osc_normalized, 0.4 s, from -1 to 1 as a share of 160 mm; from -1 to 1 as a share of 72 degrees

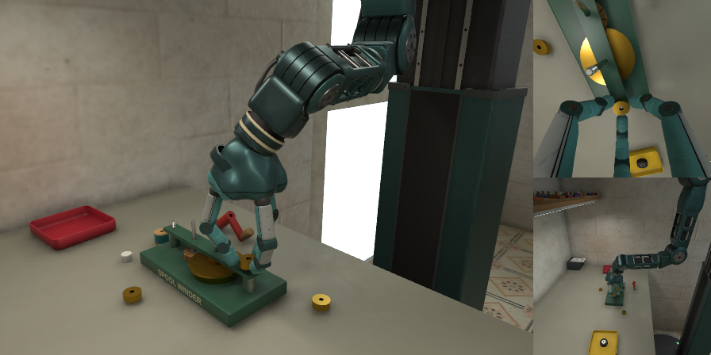R 392 71 77, 0 1 -100, -82 57 0, 26, tips 0 -22 152, 18 11 152, -18 11 152. Base. Camera 628 484 340, -51 -80 -31, -84 54 0

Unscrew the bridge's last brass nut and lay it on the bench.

[0.002, 0.000, 0.000, -0.005, 0.000, -0.687, 0.73, 0.000, 0.019, 0.002, -0.021, -0.013, 0.001, 0.022, -0.010, -0.001, 0.000, 0.000, 0.000]
